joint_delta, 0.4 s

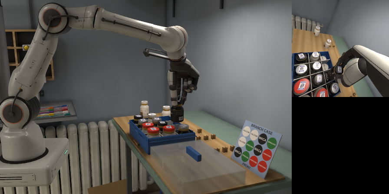R joints 0 20 85 17 74 -97, 661 125 185, -3 1 -100, 47 88 -1, 34, tips 21 37 177, 34 93 178, 9 92 177, -15 61 79, -31 59 72. Torso joints 468. Base. Camera 492 -1003 446, 3 98 -21, 100 -3 -1

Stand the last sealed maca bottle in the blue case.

R501517535536454479485t503519496i498488497m500492497r500501500l501500500 B500500500
